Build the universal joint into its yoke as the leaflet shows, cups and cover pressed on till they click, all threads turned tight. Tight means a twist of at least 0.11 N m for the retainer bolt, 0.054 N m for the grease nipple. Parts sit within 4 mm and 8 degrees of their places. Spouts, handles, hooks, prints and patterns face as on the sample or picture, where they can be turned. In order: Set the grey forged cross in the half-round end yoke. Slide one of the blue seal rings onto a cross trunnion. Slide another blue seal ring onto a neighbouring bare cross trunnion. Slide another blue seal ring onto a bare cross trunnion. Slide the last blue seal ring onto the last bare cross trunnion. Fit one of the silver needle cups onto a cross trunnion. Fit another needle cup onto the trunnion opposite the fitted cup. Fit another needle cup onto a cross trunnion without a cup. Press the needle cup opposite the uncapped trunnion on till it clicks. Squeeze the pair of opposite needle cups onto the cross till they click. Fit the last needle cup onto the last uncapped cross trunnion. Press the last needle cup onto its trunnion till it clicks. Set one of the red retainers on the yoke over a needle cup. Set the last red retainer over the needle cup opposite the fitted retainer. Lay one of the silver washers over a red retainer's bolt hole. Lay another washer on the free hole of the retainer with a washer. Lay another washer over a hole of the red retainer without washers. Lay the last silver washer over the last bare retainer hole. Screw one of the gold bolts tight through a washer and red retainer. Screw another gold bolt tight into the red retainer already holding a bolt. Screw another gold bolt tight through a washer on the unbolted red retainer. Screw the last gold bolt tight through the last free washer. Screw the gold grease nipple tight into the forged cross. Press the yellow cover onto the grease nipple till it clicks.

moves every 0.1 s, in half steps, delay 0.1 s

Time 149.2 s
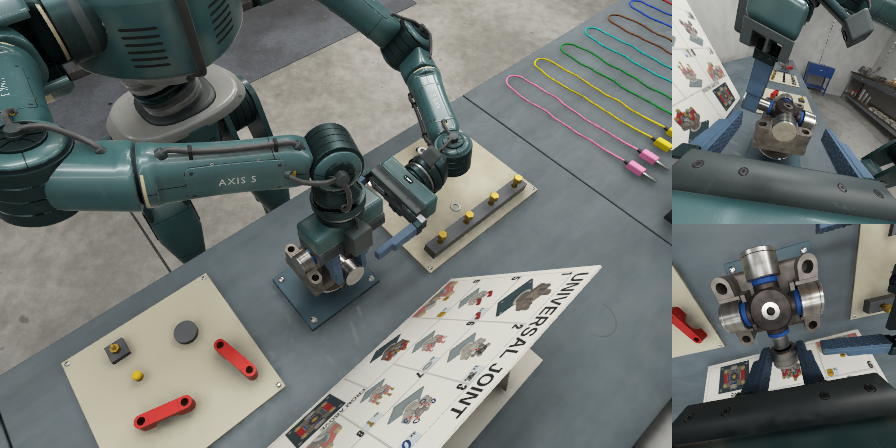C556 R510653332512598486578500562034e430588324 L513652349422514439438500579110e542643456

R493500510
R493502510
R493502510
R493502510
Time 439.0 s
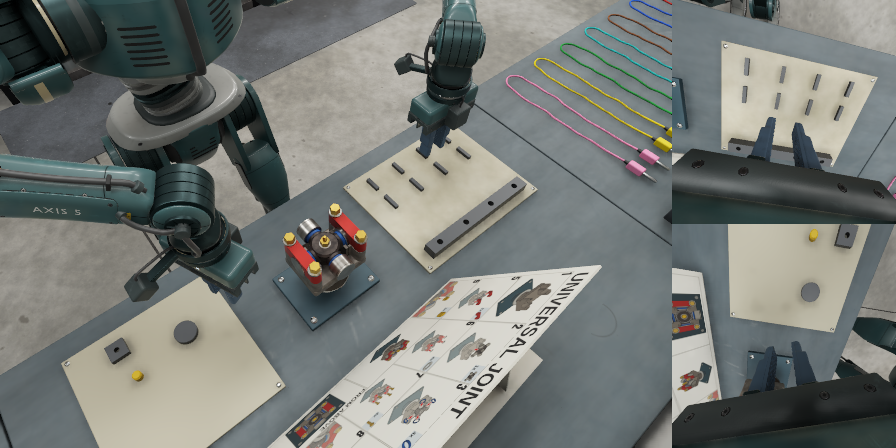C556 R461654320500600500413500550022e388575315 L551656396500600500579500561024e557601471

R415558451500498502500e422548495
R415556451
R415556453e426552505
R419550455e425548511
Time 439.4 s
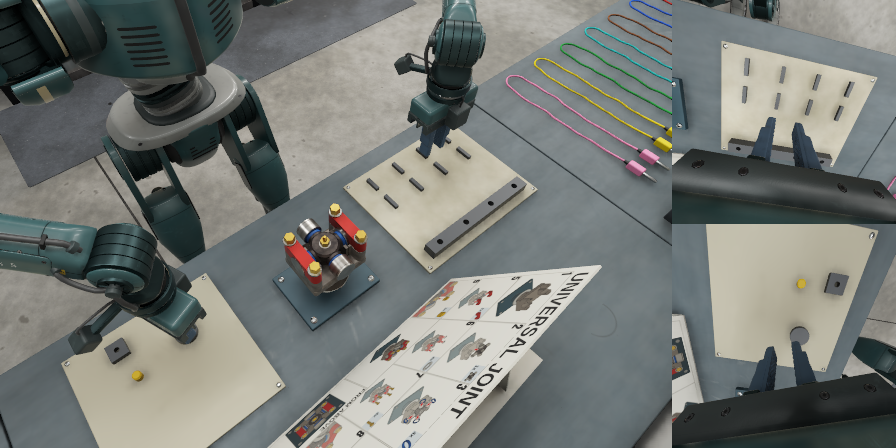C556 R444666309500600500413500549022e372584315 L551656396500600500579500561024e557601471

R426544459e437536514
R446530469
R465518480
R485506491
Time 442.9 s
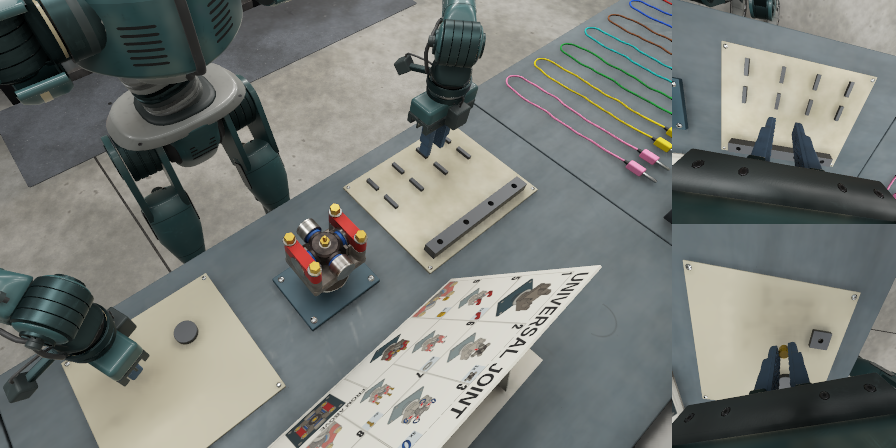C556 R431668302501600500412500548013e361591318 L550656396501600500579500561024e557601471

R579444545500486502500e561466482
R587444550500486500500
R589444552500486500500
R589446552502486500500
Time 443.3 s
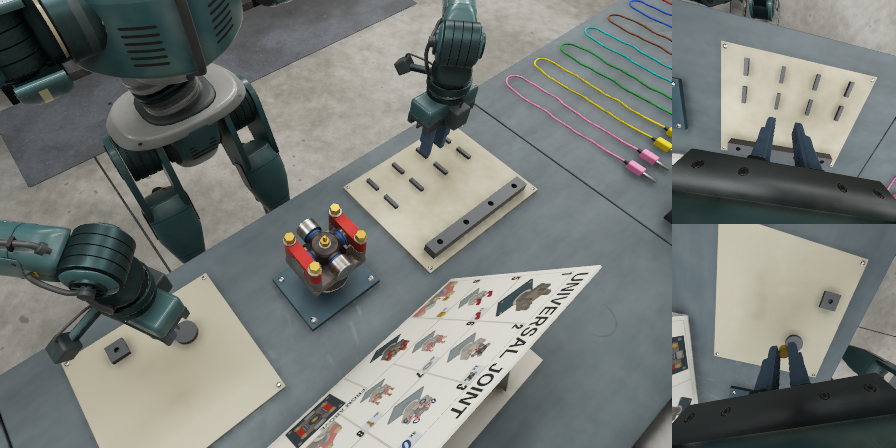C556 R448657312500600500408500539013e375584314 L551656396501600500579500561024e557601471

R589448550502486500500e584468495
R591452550500486498500e586470499
R593454552500486498500e590472506
R593458554500486498500e590478510
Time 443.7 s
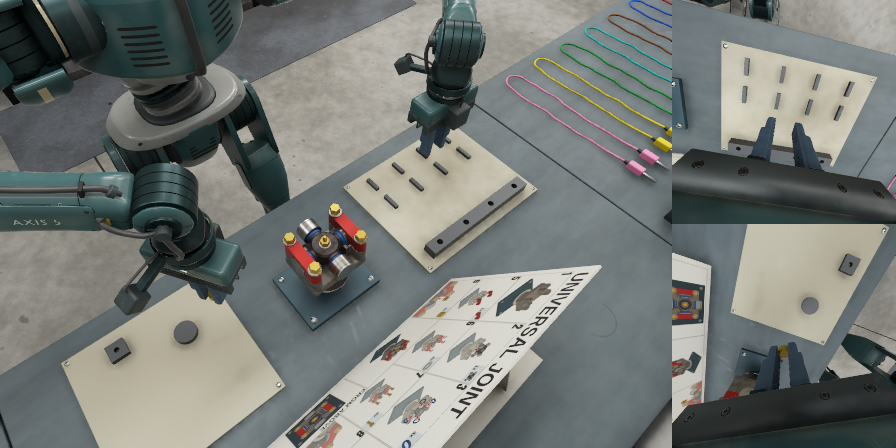C556 R467646323500600500404500529013e393578314 L551656396501600500579500561024e557601471

R595462554500486500500e593482516
R595466554500486500500e597484522
R597478556500486500500e596492528
R597488554500486498500e596496534
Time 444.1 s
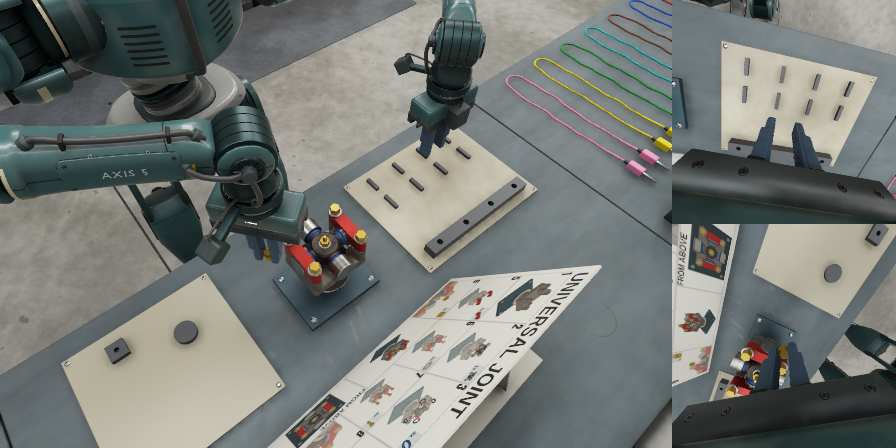C556 R487639334500600500402500519013e414575319 L551656396501600500579500561024e557601471

R585504549500486500500
R570514540500488498500
R541522523
R516520507
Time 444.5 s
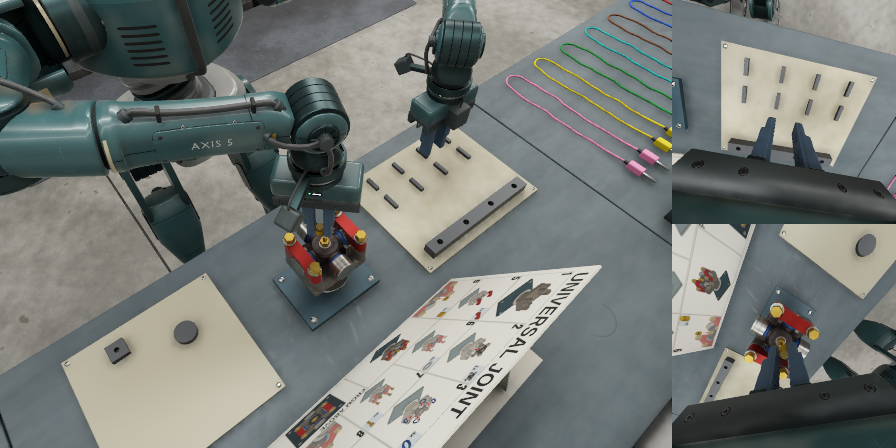C556 R501642343500600500401500512013e428577325 L551656396501600500579500561024e557601471

hold
R498504500500500500500
hold
hold
hold
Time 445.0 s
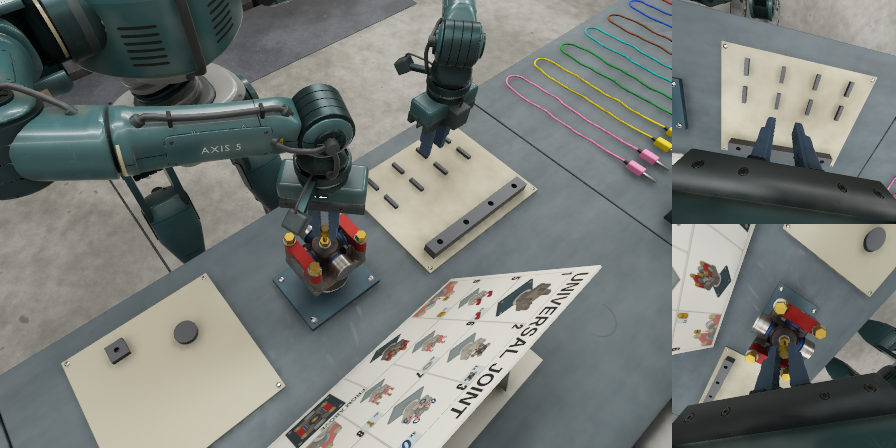C556 R501643343500600500401500512013e428578325 L551656396500600500579500561024e557601471

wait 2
R500502500
R500506498
R498512496
R498512498
R500512500
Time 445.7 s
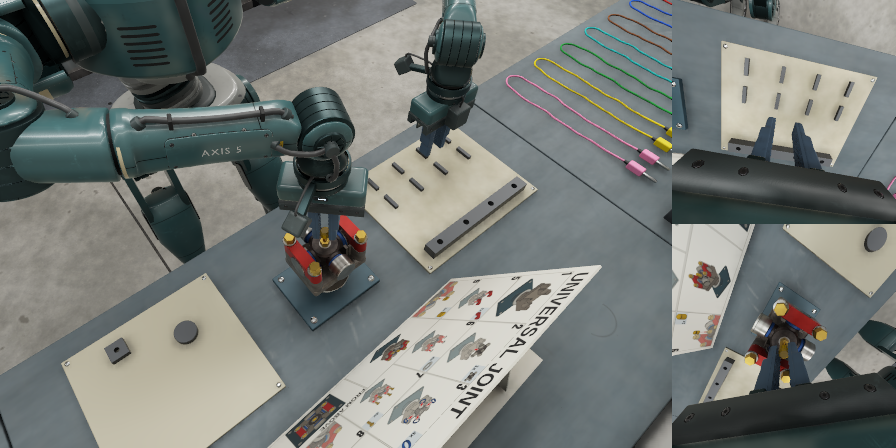C556 R501645342500600500401500512013e428579324 L551656396500600500579500561024e557601471

R500512500
R500512500
R500512500
R500512500
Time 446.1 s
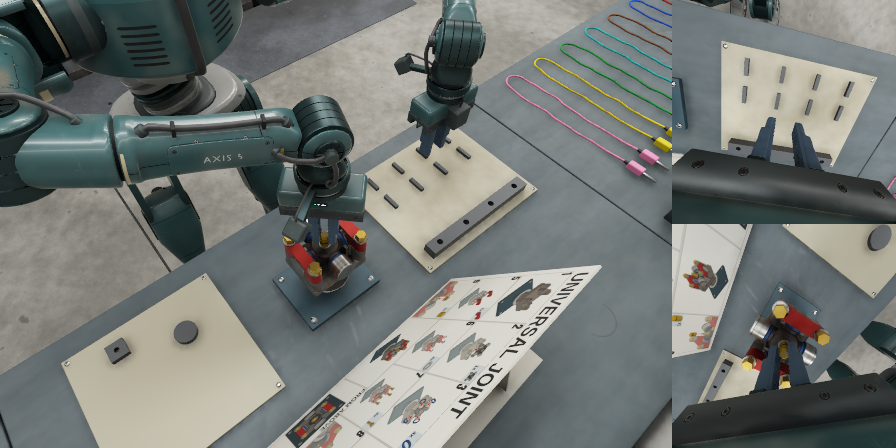C556 R501647343500600500401500512013e428580324 L551656396500600500579500561024e557601471

R500500500
hold
hold
hold
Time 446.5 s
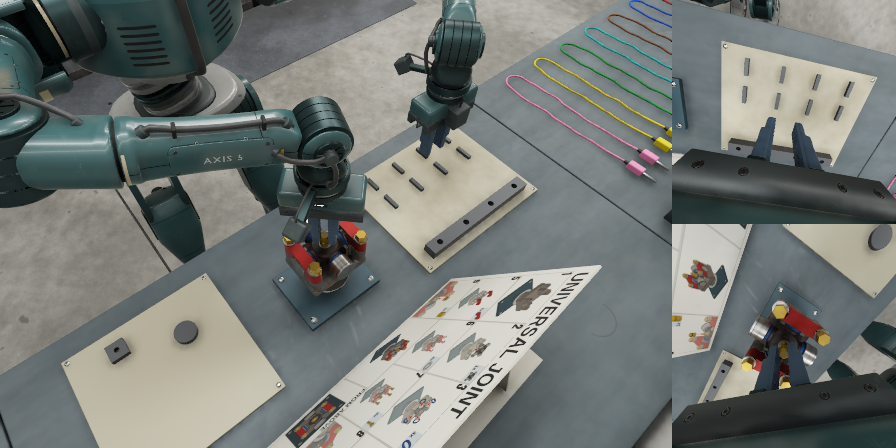C556 R501647343500600500401500512013e428580324 L551656396500600500579500561024e557601471

hold
hold
R500500500500500500510
R500500500500500500508
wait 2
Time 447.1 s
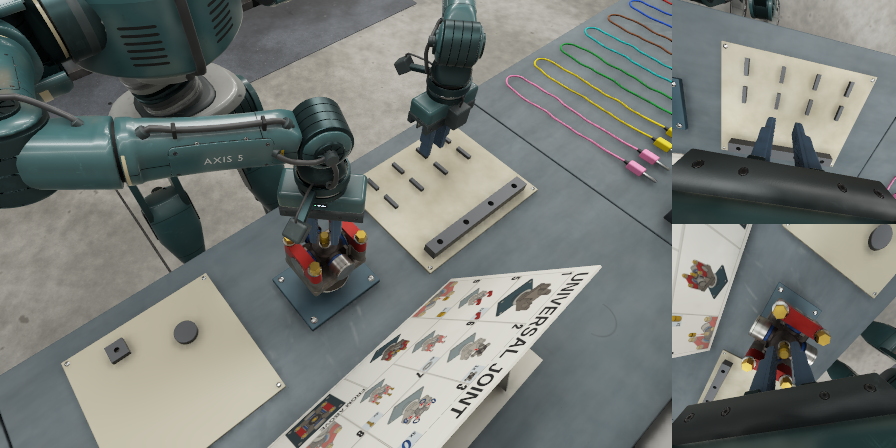C556 R501647343500600500401500512021e428580324 L551656396500600500579500561024e557601471

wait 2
R500492500
R500484500
R500480500
R498482500500500502500
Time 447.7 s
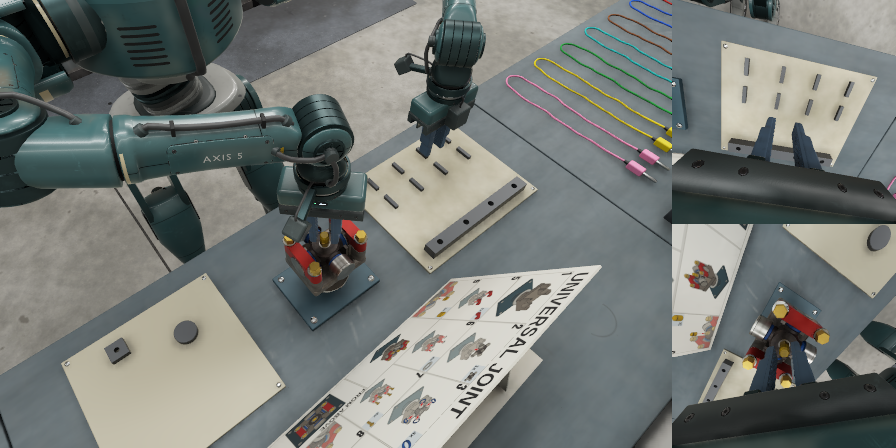C556 R501645343500600500401500512021e428579324 L551656396501600500579500561024e557601471

R498488500
R500496500
hold
R500502500500500500479
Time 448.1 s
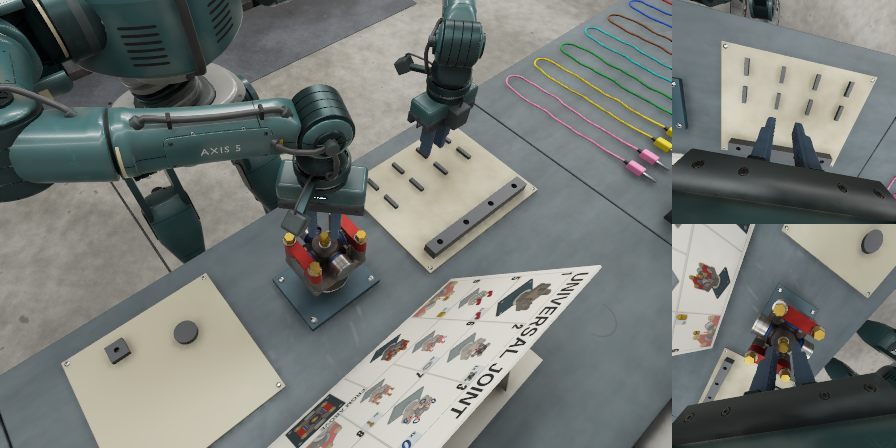C556 R501643343499600500401499512021e428578324 L551656396500600500579500561024e557601471

hold
R500500500
hold
hold
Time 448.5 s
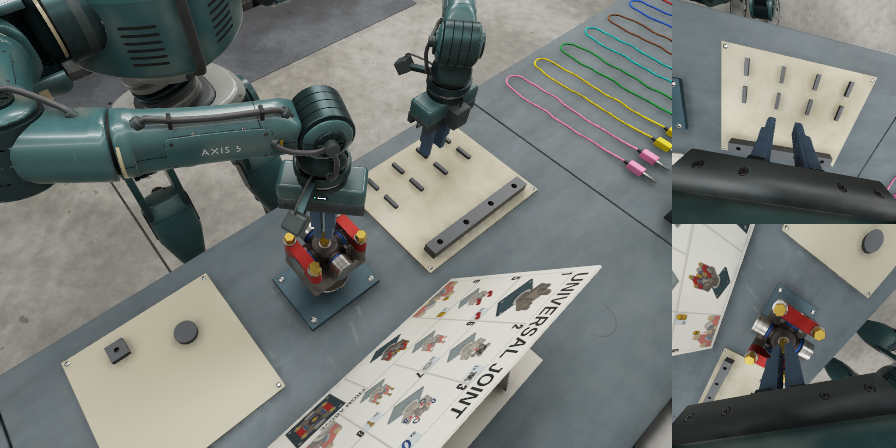C556 R501643343499600500401499512000e428578324 L551656396500600500579500561024e557601471

R500504500
R500510500
R500514500
R500514500
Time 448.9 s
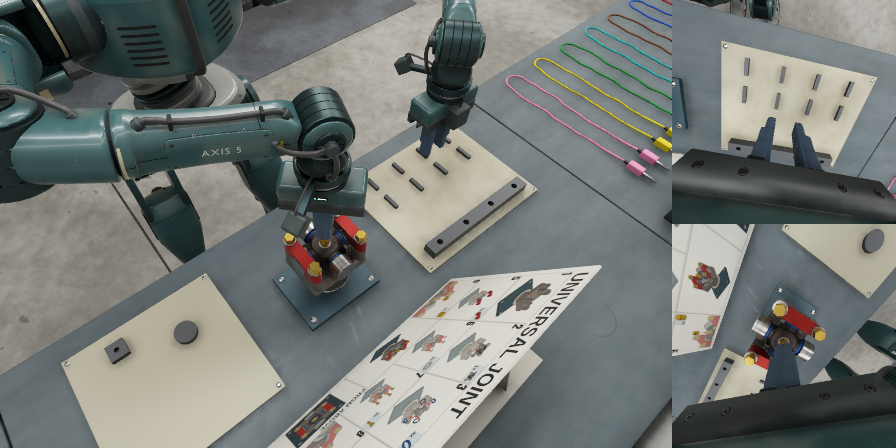C556 R501644343499600500401499512000e428579324 L551656396501600500579500561024e557601471

R500516500
R500520500
R500522500
hold
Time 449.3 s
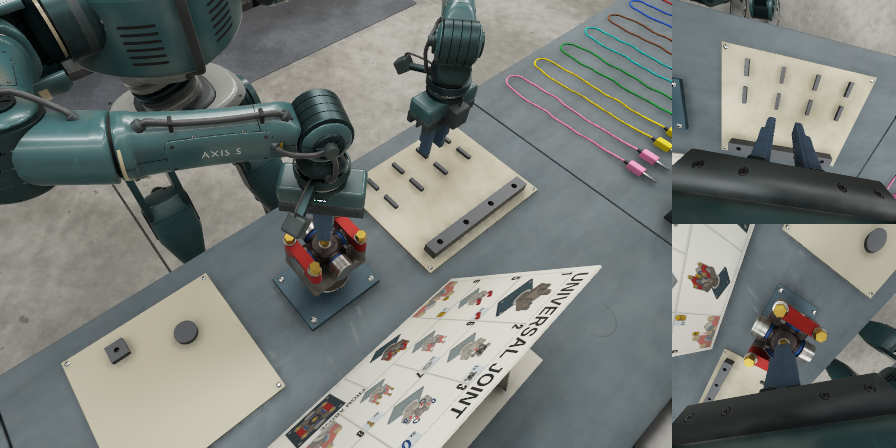C556 R501645343500600500401500512000e428579324 L550656396501600499579500561024e557601471

hold
R500506500502500502540
R500492500502500502540
R500474500500500500540
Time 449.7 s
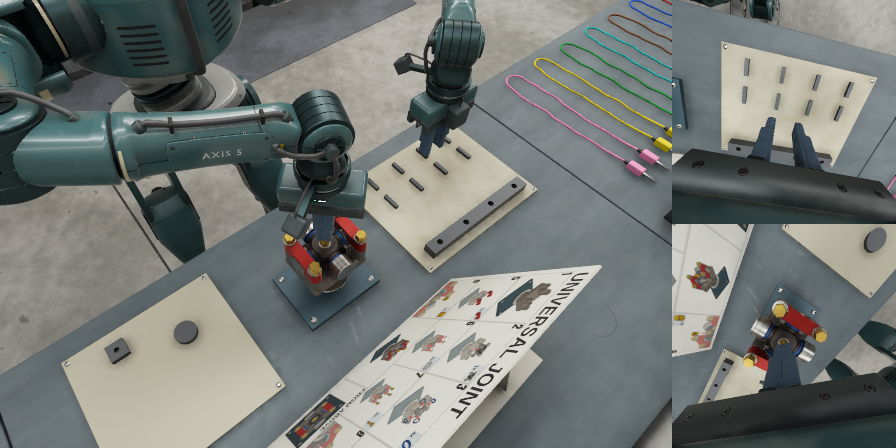C556 R501645343499600500401499512008e429580324 L551656396500600500579500561024e556601471

R500454500500500498537
R498456500
R500468500500500500500e498478506
R500484500
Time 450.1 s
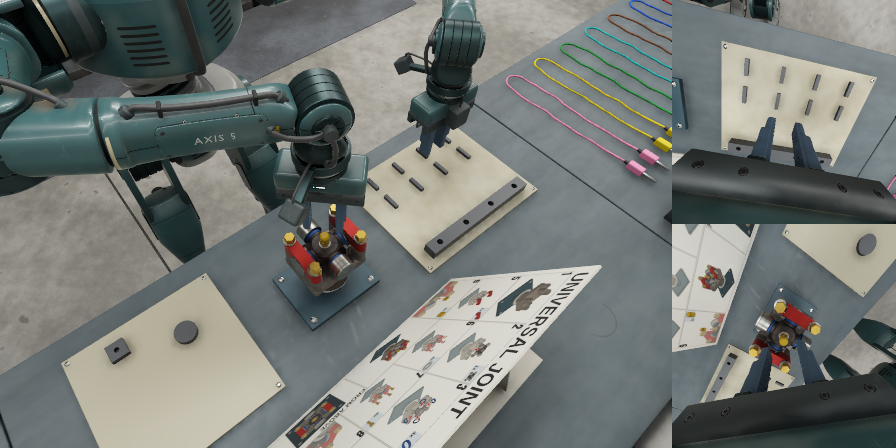C556 R501637343500600500401500512044e427576325 L551656396501600500579500561024e557601471

hold
hold
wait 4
R492494498500500500515
R482488495
